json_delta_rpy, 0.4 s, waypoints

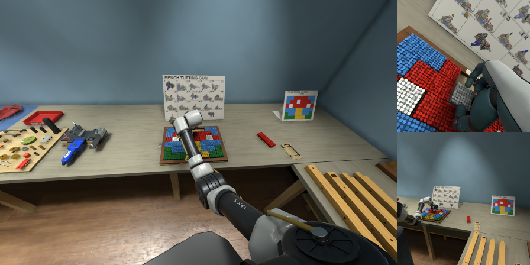R 668 -268 29, 1 0 -100, 94 -35 0, 21, tips 16 22 107, 17 70 108, 6 45 63, -10 43 56, -22 42 51. Base. Head -26 38. Camera 125 -40 600, 64 -34 -69, -43 -90 5

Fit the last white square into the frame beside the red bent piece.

{"arm": {"position": {"x": -1.4, "y": 1.3, "z": -2.9}, "grip": 0.06, "thumb": {"thumb_x": 0.0, "thumb_y": 2.0, "thumb_z": -1.0}, "index": {"index_x": 0.0, "index_y": -2.0, "index_z": -1.0}, "middle": {"middle_x": 0.0, "middle_y": 0.0, "middle_z": -0.1}, "ring": {"ring_x": -0.1, "ring_y": 0.3, "ring_z": -0.1}, "little": {"little_x": 0.7, "little_y": -0.8, "little_z": 0.8}}}
